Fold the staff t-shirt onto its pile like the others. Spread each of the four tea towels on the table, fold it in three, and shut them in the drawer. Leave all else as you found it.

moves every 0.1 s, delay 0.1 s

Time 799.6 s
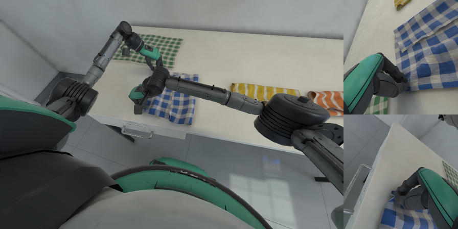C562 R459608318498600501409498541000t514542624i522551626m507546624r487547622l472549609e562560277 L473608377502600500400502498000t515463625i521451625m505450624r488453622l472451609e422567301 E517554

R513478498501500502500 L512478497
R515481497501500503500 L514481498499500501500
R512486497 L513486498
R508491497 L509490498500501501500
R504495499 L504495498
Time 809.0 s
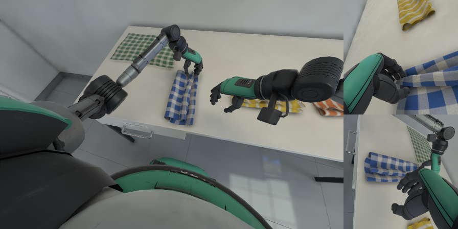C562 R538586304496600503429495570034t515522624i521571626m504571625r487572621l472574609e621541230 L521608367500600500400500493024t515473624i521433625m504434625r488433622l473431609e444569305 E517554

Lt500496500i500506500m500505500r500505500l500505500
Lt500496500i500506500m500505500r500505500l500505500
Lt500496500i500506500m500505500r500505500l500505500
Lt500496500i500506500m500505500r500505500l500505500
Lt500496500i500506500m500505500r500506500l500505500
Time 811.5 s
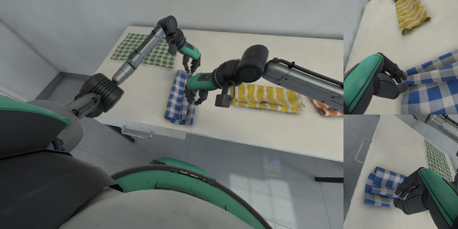C562 R512592314500600500412500548006t515535624i521556626m504557626r487558621l472559609e604549259 L517602365500600500400500500005t515463624i521442626m504443625r488443622l473441609e440568305 E517554

R473521510500490499500t500505499i500498499m500498499 L484503486500505500500
R477521509500491500500t501509497i500496499m500498499 L484503485500505500500
R482518507500493500500t501512496i500494498m500497498 L486503487500504500500
R488512505500495500500t500496502i500503501m500502501 L491503491
R493506502 L495502494499502500500
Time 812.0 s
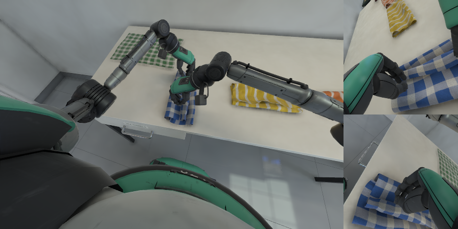C562 R500602318502600499406502533000t515543622i521553624m504553624r487557621l472559609e593554267 L510603359500600500400500508004t515463624i521443626m504443625r488443622l473441609e433572301 E517554

hold
R500501500
hold
L500500500
R500502500 L499503500
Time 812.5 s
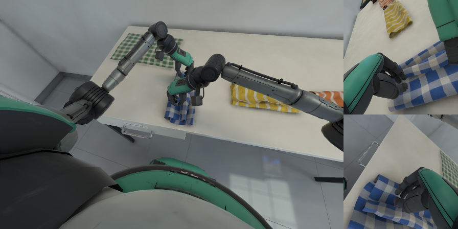C562 R499604319502600499405502532004t515537625i521556625m504556626r487557621l472559609e592554267 L509603358500600500400500509004t515463624i521443626m504443625r488443622l473441609e432572301 E517554

R499508500 L499508500500499498500
R498513500e497502501 L498513500500499496500
R497515500 L497515500500500495500
R498511501 L498512500500500495500
R499507500
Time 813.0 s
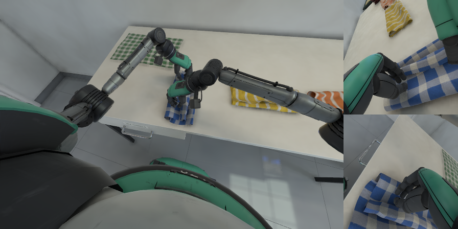C562 R498609319502600499405502532004t515537625i521556625m504556626r487557621l472559609e591556267 L508609358505600500400505508004t515463624i521443626m504443625r488443622l473441609e431575299 E517554

L500501500
hold
hold
R500502500 L500502500
R500505500 L500505500
R500508499 L500508500
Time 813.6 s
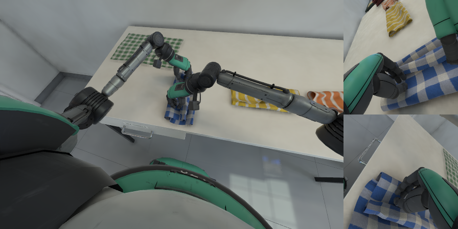C562 R498610319502600499405502532004t515537625i521556625m504556626r487557621l472559609e591556267 L508610358507600500401507508004t515463624i521443626m504443625r488443622l473441609e431575298 E517554

R500507499 L500507500
R500504500 L500504500
R500501500
hold
hold
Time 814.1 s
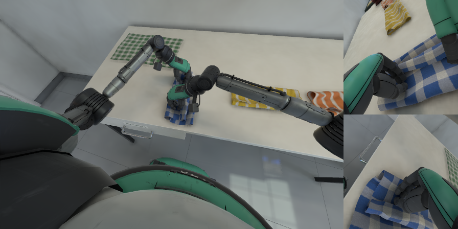C562 R498613319502600499405502532004t515537625i521556625m504556626r487557621l472559609e591557267 L508612358507600500401507508004t515463624i521443626m504443625r488443622l473441609e431575298 E517554

R500502500 L501502500
R500504500 L500503500
L500503499
Rm500501500
Rt500501500
Ri501502501
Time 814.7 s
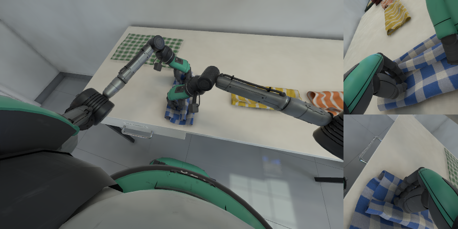C562 R498613319502600500405502532004t515537625i521555625m504556625r487557621l472559609e591558267 L508613359507600500401507508004t515463624i521443626m504443625r488443622l473441609e431576298 E517554

Li500493500m500492500r500493499l500493500
Rt499501499 Lm500493499r501493499l500487501
Rm501501500 Li499487503m500491501r501488503l500487501
Li500485502m500486504r501486503l501487500
Rm500501501 Li500485502m500485504r500486503l502487499
Ri500503501m500501501 Li501485501m500485503r499485501l501487498
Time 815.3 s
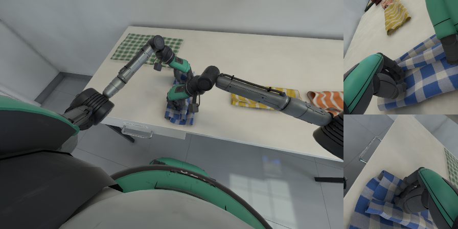C562 R498613319501600500405502532003t515538624i521555625m505556625r487557621l472559609e591558267 L508613358507600500401507508017t515462624i520429628m504430627r489428624l473424610e431576298 E517554

Lt500501501i501485500m500485502r499485501l499487497
Rt500500501m500501501 Li501485499m500485502r499485500l498488497
Li501485498m500485502r499485499l497488496
Ri500504501 Li501485497m500485501r499485498l497488495
Rt501499500 Li501487497m500485501r499485497l497489495
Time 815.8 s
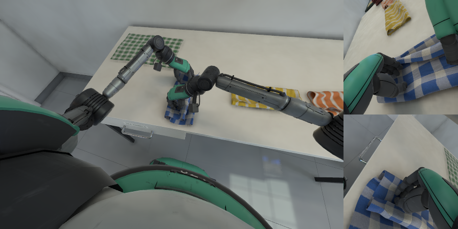C562 R498613319501600500405501532003t515538625i521555625m504556625r487557621l472559609e591558267 L508613358508600500401508508034t515460624i522404627m505418629r487404625l472404606e431576298 E517554

Rm499502501 Li501489496m499485500r499485496l497489494
Li500492497m499485500r499485495l497489493
Rt500491500 Lm499484498r499486494l498491493
Rt498482500 Li500494497m500484497r499489494
Rt496470501 Li501494497m500485496r500491494
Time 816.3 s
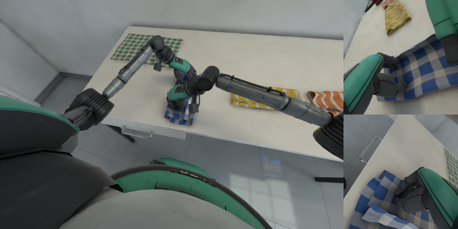C562 R498613319501600500405502532005t515536624i521556625m504556625r487557621l472559609e591557267 L508613358507600500401507508050t515461624i522391623m504399629r486382619l468388597e431576298 E517554

Rt495470501 Li501494497m500485495r500494496
Rt496472498 Lm500485494
Rt496476496 Li500494497m500486494
Rt497477493 Li500494497m500490496
Rt497480492 L500503501i500494497m500494497l500500501
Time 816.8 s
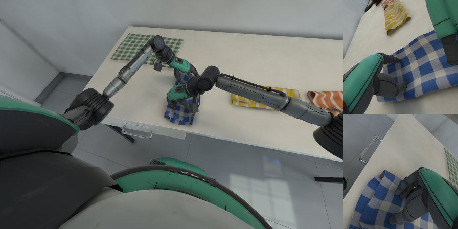C562 R498613319501600500405501532050t508491623i521556625m504556625r487557621l472559609e591558267 L508613358507600500401507508065t515460624i523387621m504372620r485373613l467385594e431576298 E517554

Rt498486493 Li500494497m500497499
Li501494497
Li501494496
Li501494496
Li500494496
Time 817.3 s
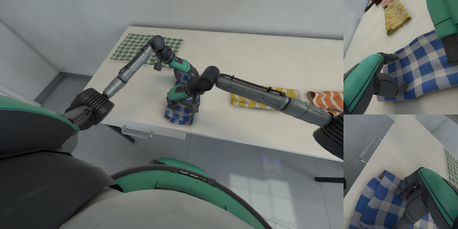C562 R498613319501600500405502532068t506473615i521556625m504556625r487557621l472559609e591558267 L508613359507600500401507508072t516461624i523380618m504368618r485373613l467386595e431576298 E517554

R501502500t509517509i500515500m500515500r500514500l500513500 L500502500t499514501i498509505m500525507r502523509l504509507
R501498500t509522509r500515500l500515500 L500498500t499517500i498523509m500534507r502529509l505516510
R500491500t507523507 L499491500t499527500i498525507m500532504r502527506l504517510
R500481501500502500500t502514502 L499481501500498500500t500519500i499515503r501515501
R501473500501505500500t501512500i500502500 L499473501500495500500t500510500i500508499m500510500r500512500l500507503
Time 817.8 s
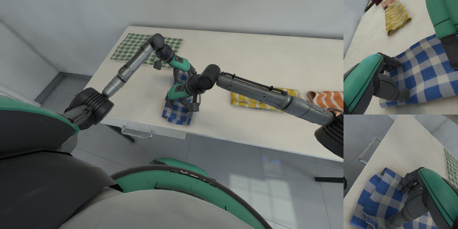C562 R498609319502600499406502533058t515498624i521570625m504571625r487571621l472574609e591556267 L508609358507600500401507507064t515485625i521405626m504404625r488404622l473406607e431575298 E517554

R507471500501511501500t500512500 L496472502500489500500i500509499m500511500r500512500l500508502
R514472501501516501500t500513500 L493475504500484501500t500498500i500511500m500512501r500512500l500512501
R522475502501519502500t500514500 L489478507499481501500t500495500i500512500m500512500r500512500l500511500
R528478503501520502500t500505500 L486480509499480501500t500493500i500512500m500512500r500512500
R534481504501520502500t501514499i500493499m500497499e524490481 L484483511500480500500t500493500i500511500m500511500r500505500
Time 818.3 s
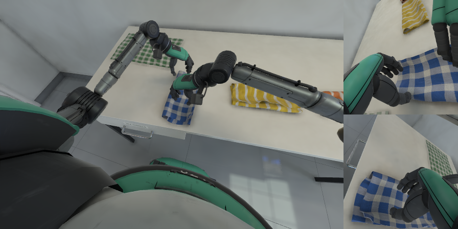C562 R507596320499600501418499557041t515516624i521571625m504571625r487572621l472574609e600552262 L504597361506600501402506480046t515482625i521421625m504422625r488423622l473421609e425573298 E517554

R537484504502520501500t500503500i501500500m501500500e524490479 L485486512500480500500t501489498i500506499m500504499r500503500l499503500
R539488506502520501500t500502500i500501500e522492478 L486490513500480501500t500501500i500501500m500501500r500502500l500502500
R539492507501520501500t499501500m500502500 L489493512500480501500t500498500i500502500m500501500r500503500l500504500
R538495509500520501500 L493496512500481501500t501488497i500508499m500505499e495498500
R536498510500520501500t500502500 L497498512500482501500t500501500i500501500m500502500
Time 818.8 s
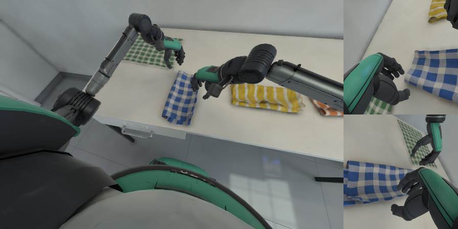C562 R526590323497600504443495582035t515522624i521571625m504571625r487572621l472574609e610548251 L497591367505600502415505447030t515474624i521430625m504428625r488428622l473425609e421573297 E517554

R536499513501520500500 L499499512500483501500t500504500i500499500
R538500516501519500500 L500500511500484500500
R539500519500519500500 L500500512501484500500
R541500523500520500500 L500500514501484500500
R541500526500520499500 L501500515500484500500
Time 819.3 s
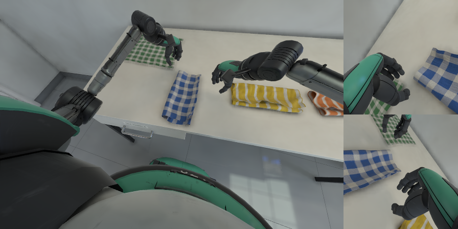C562 R543590331498600505471495596034t515522624i521571625m504572625r487572621l472574609e613547246 L497591373504600504432505427034t515478624i521429625m504429625r488428622l473426609e423573297 E517554

R543501528500520499500 L501500516500484500500
R544501531500519499500e498496505 L502500516500484501500
R545501532500519500500e497496508 L503500516500485501500
R542501530501518500500e495497510 L503499515501486500500
R537501527501516499500 L502501513501488500500
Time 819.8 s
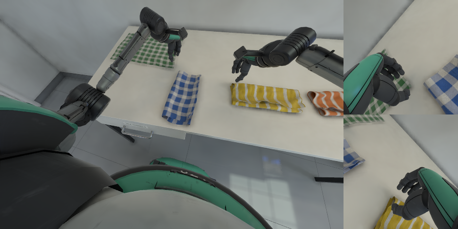C562 R568591347500600504509496600034t515522624i521571625m504572625r487572621l472574609e612546248 L498591382502600504457505410034t515478624i521429625m504429625r488428622l473426609e430572301 E517554

R526500520501511499500 L501499510501491500500
R516501513500507500500 L501500506500494500500
R508500506
hold
hold
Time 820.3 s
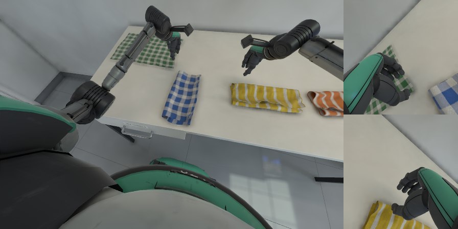C562 R576591354501600504520496598034t515522624i521571625m504572625r487572621l472574609e611546251 L499591385502600505465505406034t515478624i521429625m504429625r488428622l473426609e433572302 E517554

hold
hold
B500505500
B499514500
B498524500
R495499501500500499500 L496500501 B496534500
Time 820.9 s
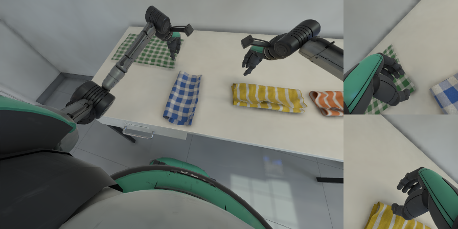C562 R576592354500600505520495598034t515522624i521571625m504572625r487572621l472574609e610546251 L498591385501600505465505406034t515478624i521429625m504429625r488428622l473426609e432572302 E517554

B496543500
B495550500
B495555500
B495560500
B495562500
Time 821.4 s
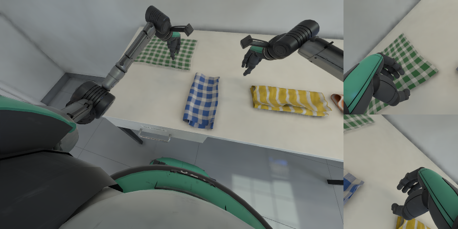C562 R576592354501600505520495598034t515522624i521571625m504572625r487572621l472574609e610546251 L498591385502600505465505406034t515478624i521429625m504429625r488428622l473426609e433572302 E517554

B494563500
B494561500
B495558500
B495553500
B496547500
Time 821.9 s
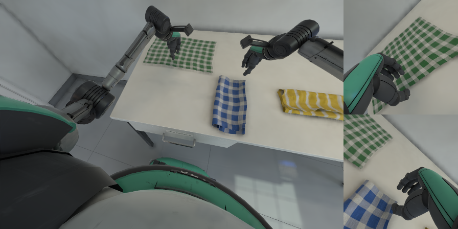C562 R576591354501600505520495598034t515522624i521571625m504572625r487572621l472574609e611546251 L499591385502600505465505406034t515478624i521429625m504429625r488428622l473426609e434572302 E517554

B497540500
B498531500
B498521500
B499510500
hold
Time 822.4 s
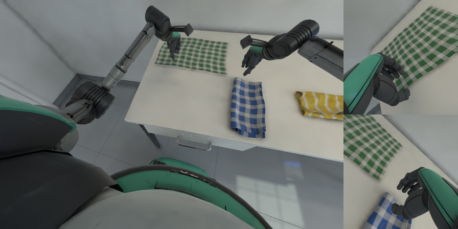C562 R576591354501600505520495598034t515522624i521571625m504572625r487572621l472574609e612546251 L499592385502600505465505406034t515478624i521429625m504429625r488428622l473426609e435572301 E517554

hold
R502500499
hold
hold
hold
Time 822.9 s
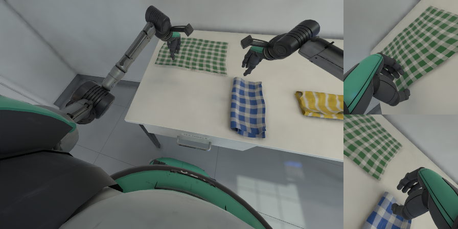C562 R576591354501600505520495598034t515522624i521571625m504572625r487572621l472574609e611546251 L499591385502600505465505406034t515478624i521429625m504429625r488428622l473426609e433572302 E517554

hold
hold
R497500505500499500500 L497500503500501500500
R493500512 L493500507
R486500523500497500500 L488500514500503500500
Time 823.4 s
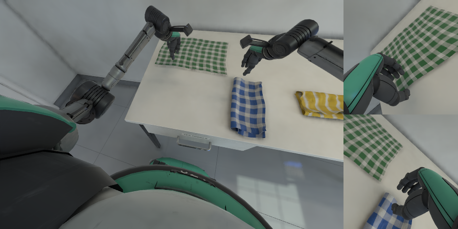C562 R575592356501600505519495598034t515522624i521571625m504572625r487572621l472574609e609546253 L497592387502600505464505407034t515478624i521429625m504429625r488428622l473426609e433571302 E517554

R481502532500495500500 L484502520499505500500
R477504539499494500500 L480504525499506500500
R477507540499494500500 L479508525500506500500
R478509537500493500500 L481510523500506500500
R481511533500493500500 L483512520500507501500
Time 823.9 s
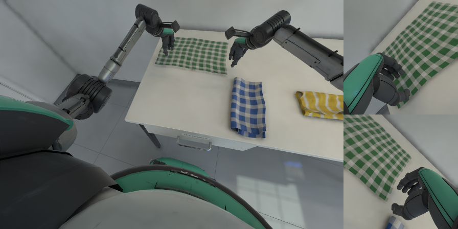C562 R564595374500600503509497600034t515522624i521571625m504572625r487572621l472574609e595547268 L488595398502600503455504411034t515478624i521429625m504429625r488428622l473426609e433567305 E517554

R485513527500493500500 L486512516500507501500
R488515522500493500500 L489515513500507500500
R492517515500493500500 L493517509499506500500
R494518510500494500500 L495518505499506501500
R498521505501496500500 L498519502500504501500
